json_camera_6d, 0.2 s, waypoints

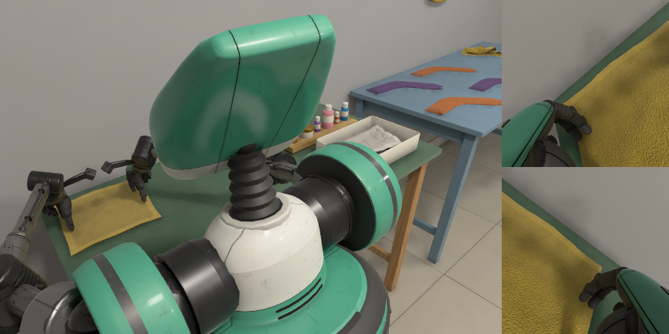R -355 81 1152, 3 85 53, -57 -42 71, 55, tips 15 12 124, 24 82 125, 7 82 126, -10 40 66, -21 39 60. L -531 154 1052, 4 85 53, 57 41 -71, 56, tips 15 -11 124, 24 -82 125, 6 -82 125, -10 -40 66, -21 -39 60. Base. Camera 694, -4 -85 -53
{"right": {"position": [-0.355, 0.081, 1.152], "rotation": [-0.823, 0.322, -0.468, -0.567, -0.420, 0.708], "gripper": 0.055, "thumb": [0.015, 0.012, 0.124], "index": [0.024, 0.082, 0.125], "middle": [0.007, 0.082, 0.126], "ring": [-0.010, 0.040, 0.066], "little": [-0.021, 0.039, 0.060]}, "left": {"position": [-0.531, 0.154, 1.052], "rotation": [0.823, -0.326, 0.464, 0.566, 0.415, -0.713], "gripper": 0.056, "thumb": [0.015, -0.011, 0.124], "index": [0.024, -0.082, 0.125], "middle": [0.006, -0.082, 0.125], "ring": [-0.010, -0.040, 0.066], "little": [-0.021, -0.039, 0.060]}, "base": [0.000, 0.000, 0.000]}

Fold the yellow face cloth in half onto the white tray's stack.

{"right": {"position": [-0.353, 0.088, 1.157], "rotation": [-0.823, 0.327, -0.465, -0.567, -0.410, 0.715], "gripper": 0.055, "thumb": [0.015, 0.011, 0.124], "index": [0.024, 0.082, 0.125], "middle": [0.007, 0.082, 0.126], "ring": [-0.010, 0.041, 0.066], "little": [-0.021, 0.039, 0.060]}, "left": {"position": [-0.530, 0.161, 1.057], "rotation": [0.823, -0.327, 0.464, 0.566, 0.415, -0.712], "gripper": 0.056, "thumb": [0.015, -0.011, 0.124], "index": [0.024, -0.082, 0.125], "middle": [0.006, -0.083, 0.125], "ring": [-0.010, -0.040, 0.066], "little": [-0.022, -0.039, 0.059]}, "base": [0.000, 0.000, 0.000]}
